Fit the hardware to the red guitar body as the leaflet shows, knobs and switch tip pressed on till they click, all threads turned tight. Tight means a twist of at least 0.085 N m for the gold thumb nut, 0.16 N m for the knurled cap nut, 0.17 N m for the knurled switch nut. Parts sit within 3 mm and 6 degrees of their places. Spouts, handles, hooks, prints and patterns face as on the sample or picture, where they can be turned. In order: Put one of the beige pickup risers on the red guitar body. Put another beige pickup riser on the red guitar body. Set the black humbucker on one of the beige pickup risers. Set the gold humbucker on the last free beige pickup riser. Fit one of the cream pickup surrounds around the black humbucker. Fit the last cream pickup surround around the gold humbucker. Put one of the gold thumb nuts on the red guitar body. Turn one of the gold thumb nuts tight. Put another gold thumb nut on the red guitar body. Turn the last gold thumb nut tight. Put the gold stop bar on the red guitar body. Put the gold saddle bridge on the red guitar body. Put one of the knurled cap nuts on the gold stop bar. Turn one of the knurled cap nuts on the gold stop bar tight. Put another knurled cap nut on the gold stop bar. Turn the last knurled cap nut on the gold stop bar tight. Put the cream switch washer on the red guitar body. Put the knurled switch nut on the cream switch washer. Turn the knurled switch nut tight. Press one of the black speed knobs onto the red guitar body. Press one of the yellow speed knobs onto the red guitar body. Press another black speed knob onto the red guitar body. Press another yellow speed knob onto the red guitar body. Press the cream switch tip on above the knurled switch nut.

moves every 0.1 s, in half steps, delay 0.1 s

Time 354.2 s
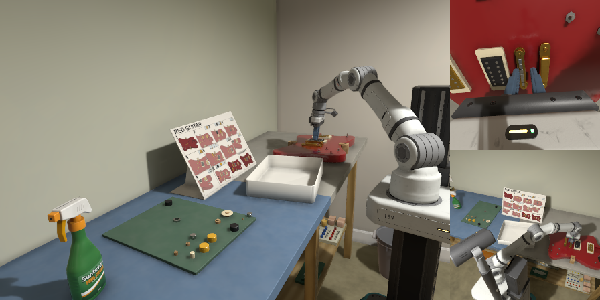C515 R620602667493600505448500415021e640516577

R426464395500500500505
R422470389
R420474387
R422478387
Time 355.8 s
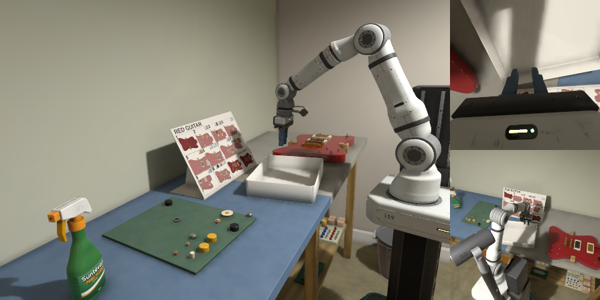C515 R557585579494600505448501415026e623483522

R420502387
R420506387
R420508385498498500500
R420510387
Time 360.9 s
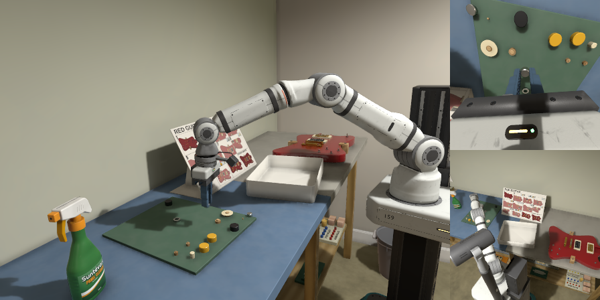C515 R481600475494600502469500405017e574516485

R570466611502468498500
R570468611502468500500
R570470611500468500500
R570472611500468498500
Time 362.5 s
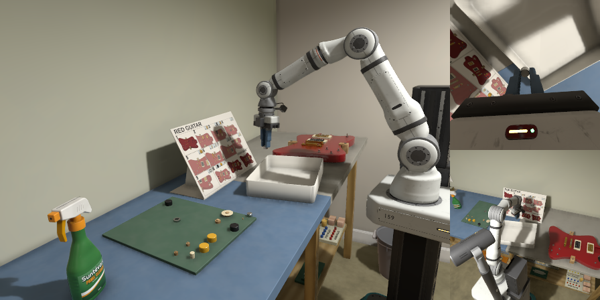C515 R540582566495600496557500418017e614486522

R570506613500468498500
R570508613502466498500
R570510613502466500500
R572510613502468500500
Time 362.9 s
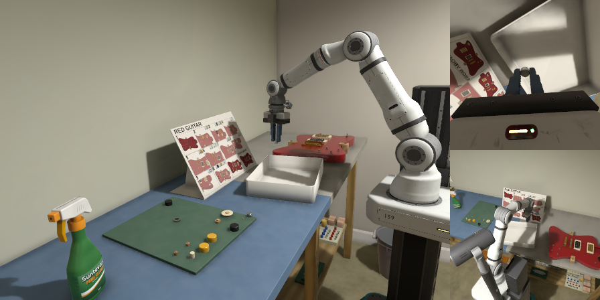C515 R554583589497600495574500433017e618488532

R572512613500468500500
R570514613500468500500
R570516613502468500500
R570516611502468500500
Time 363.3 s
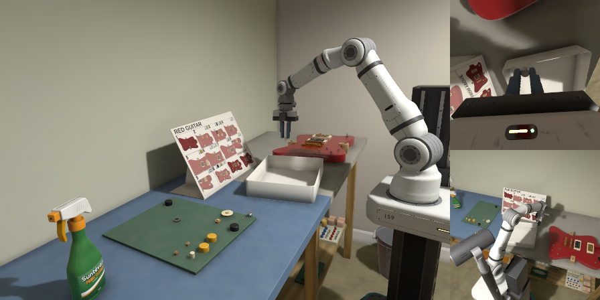C515 R569586612497600495587500452017e621493544

R570516611502468500500
R570516613500468500500
R570518613500468500500
R570522613502468500500
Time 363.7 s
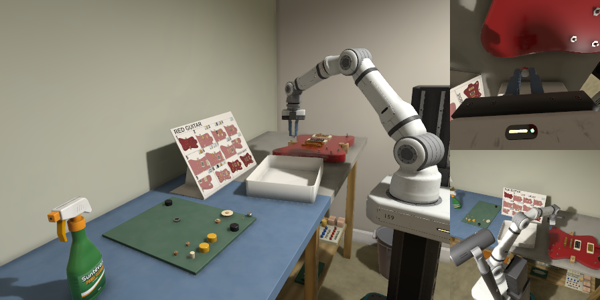C515 R584589635498600494596500472017e624502559

R568524609502468498500
R563524600502470500500
R554526586502474500500
R541528563502480500500
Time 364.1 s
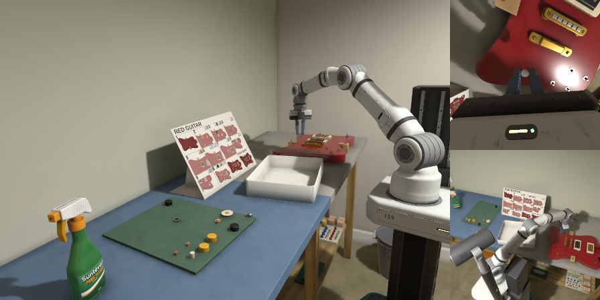C515 R598593657500600494600500495017e628517574

R525526540500486500500
R511516519500492500500
R504506506
hold
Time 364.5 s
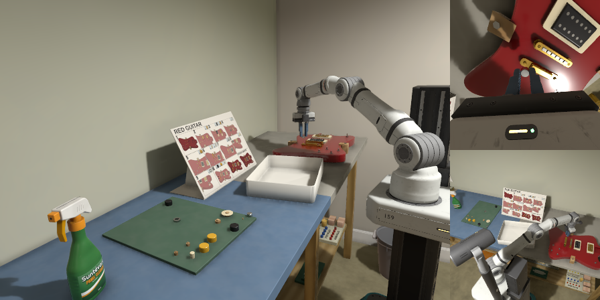C515 R604599667500600494600500506017e630528581

hold
hold
hold
R498508500
R498518500
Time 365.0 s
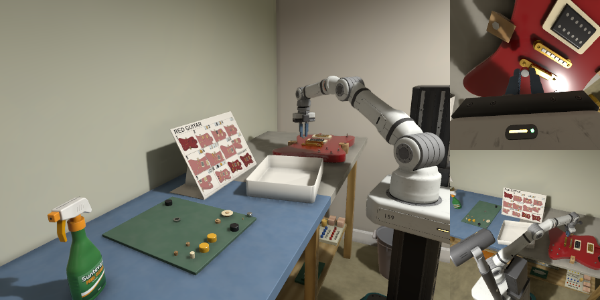C515 R604599667500600494600500506017e630528581

R498530500
R500532500
R500528498
R500520500
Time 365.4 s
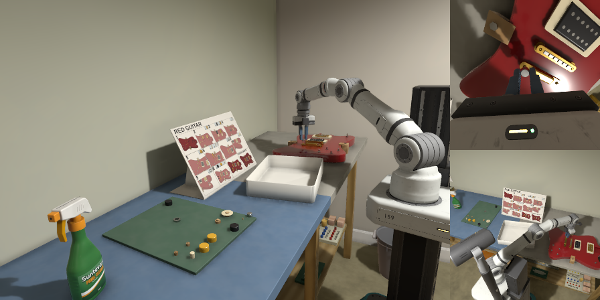C515 R604604667500600494600500506017e629529582

R500512500
R500504500
hold
hold
R500502500500546500500
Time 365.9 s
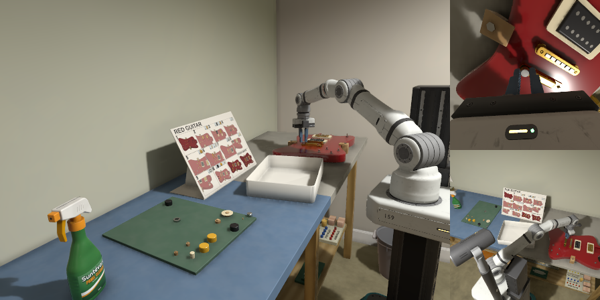C515 R604606667500600495600500506017e629530582

R500502500500592500500
R500502500500618500500
R500502500500620500500
R498502500500618500500
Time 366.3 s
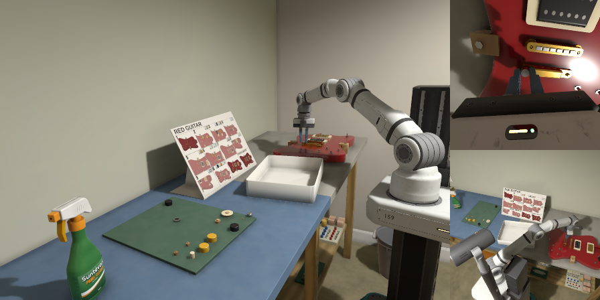C515 R604606667497600495590500456017e630529582

R498502500500618500500
R498502502500618500500
R498502502500618500500
R498502502500618500500
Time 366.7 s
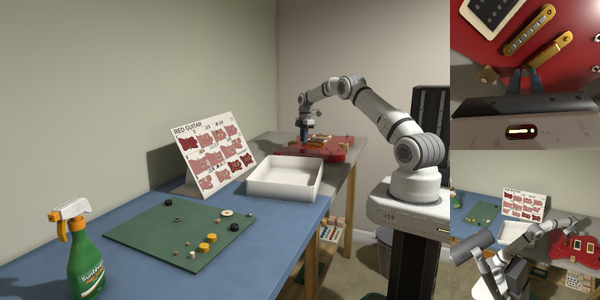C515 R604606667495600498528500404017e631526581

R498502502500618500500
R498502502500618500500
R498502502500618500500
R498502502500620500500
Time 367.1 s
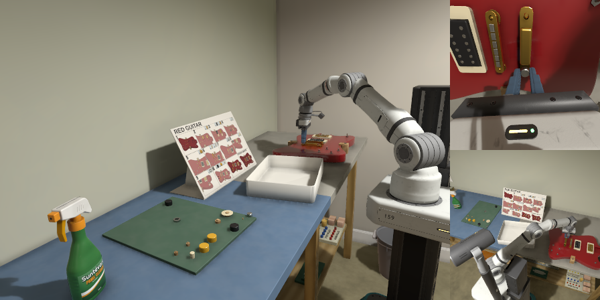C515 R604606667495600502448500415017e631523579

R500502502500620500500
R500502502502618500500
R500502502502618500500
R500502502500618500500
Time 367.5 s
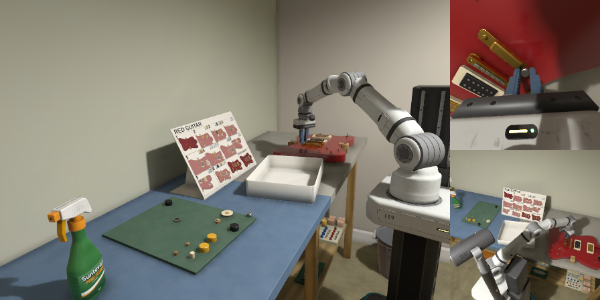C515 R604606667499600505402500481017e630522578

R500502502500618500500
R500502502500618500500
R500502502500618500500
R500502502500618500500
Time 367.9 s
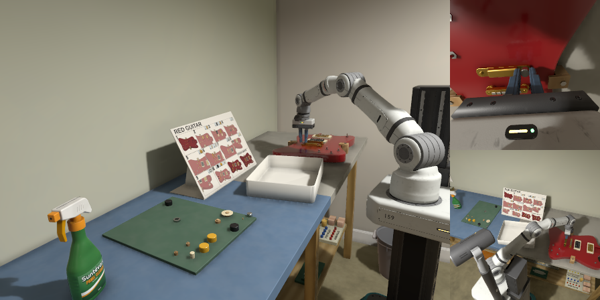C515 R604606667503600504420500560017e629524579

R500502502500620500500
R500502502500620500500
R500502502500618500500
R500502502500618500500
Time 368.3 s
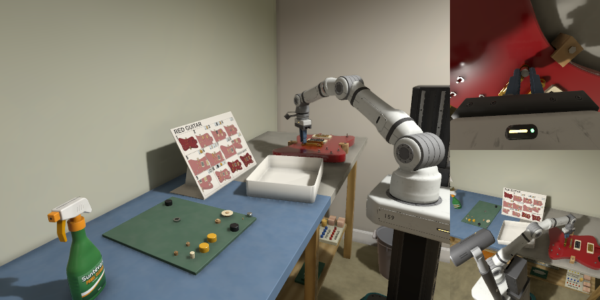C515 R604607667505600500491500600017e628527580

R500502500500618500500
R500502500500618500500
R500502500500610500500
R500502500500572500500
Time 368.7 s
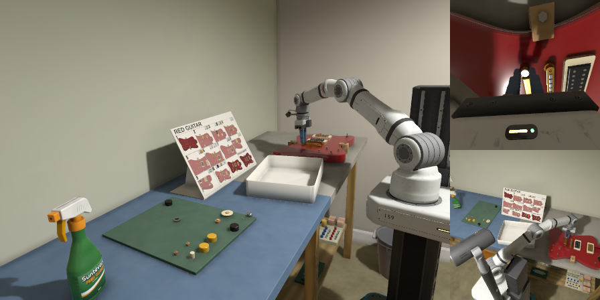C515 R604607667504600496567500574017e628529582

R500502500500530500500
hold
hold
R500502500500500500510
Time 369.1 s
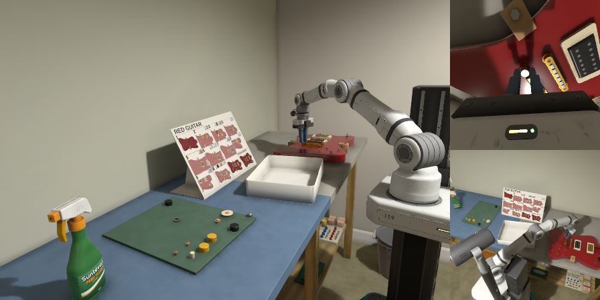C515 R604607667503600496587500549017e628530582

R500502500500500500504
hold
hold
hold
R500498502504498504500
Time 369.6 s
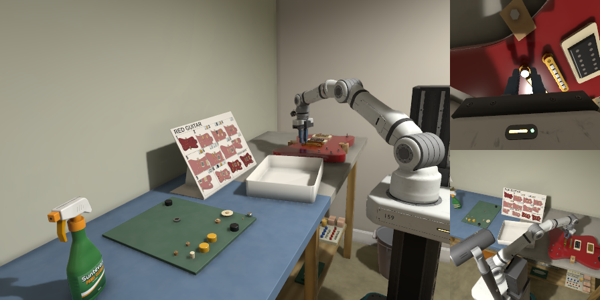C515 R604607667503600496588500548021e628530582

R500498502508492505500
R500498500506454506500
R500496498502410502500
R500498500500386500500
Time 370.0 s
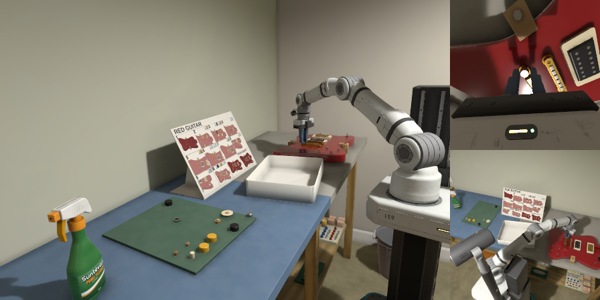C515 R604607667500600499581500559021e629527580

R500500500500382500500
R500500500500380500500
R500500498500380500500
R498498498500380500500
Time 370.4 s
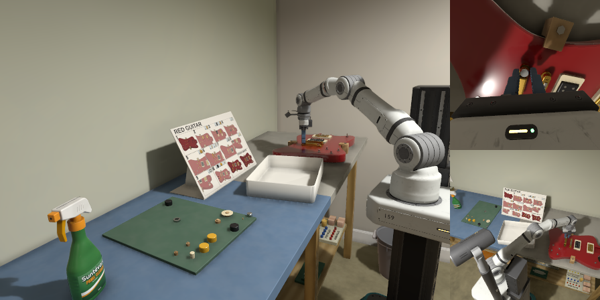C515 R604607667500600500513500599021e629526580

R500500500500380500500
R500500500500382500500
R500500500500382500500
R500498500500380500500
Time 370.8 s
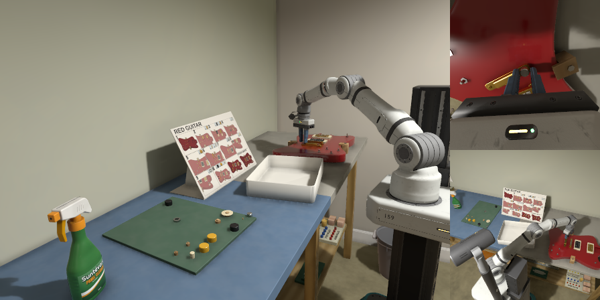C515 R604607667500600500435500576021e629526580

R500498500500380500500
R500500500500382500500
R500500500500382500500
R500500500500380500500
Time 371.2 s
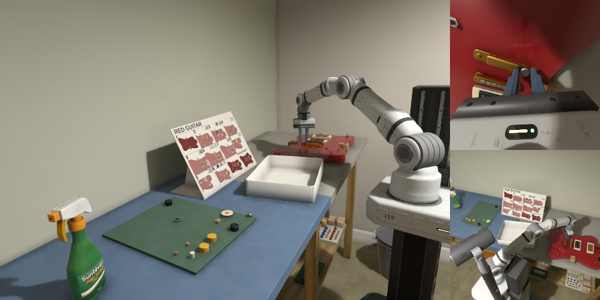C515 R604606667500600500400500502021e629526580

R500500500500380500500
R500500500500380500500
R500498500500380498500
R500498500500382498500
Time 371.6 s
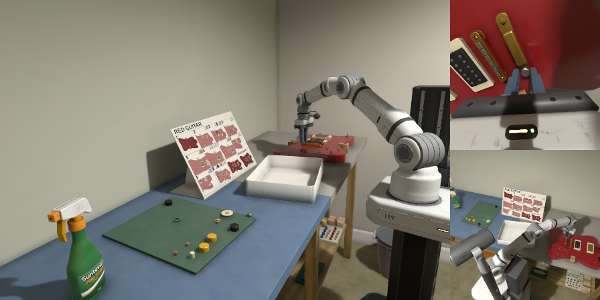C515 R604607667499600500432500427021e630526580

R498500498500382500500
R500502498500380500500
R500500500500380500500
R500498500500380500500
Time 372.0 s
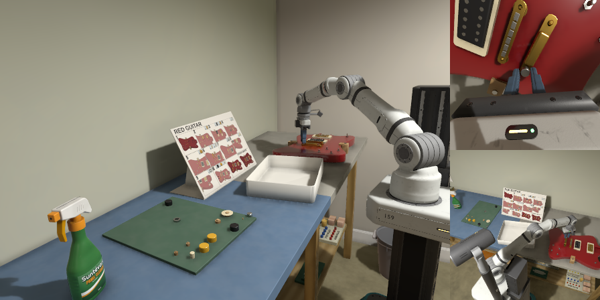C515 R604607667500600500509500400021e629526580

R500500500500382500500
R500500498500382500500
R500500500500380500500
R500500500500380500500
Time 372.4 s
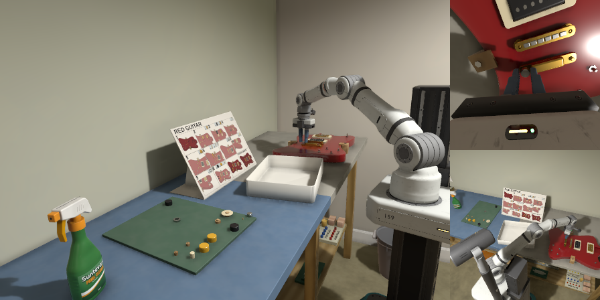C515 R604607667500600500580500440021e629526580

R500500500500388500500
R500500500500428500500
R500498500500470500492
hold
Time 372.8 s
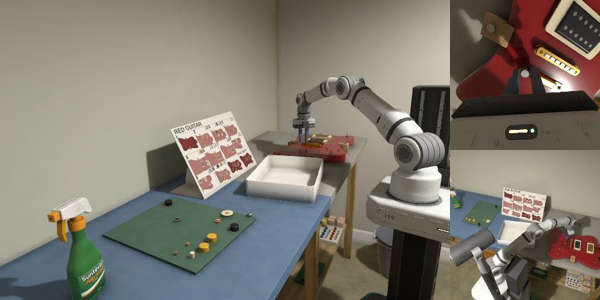C515 R604606667500600500600500508021e629526580

hold
hold
R500500500500508500500
R500500500500548500495
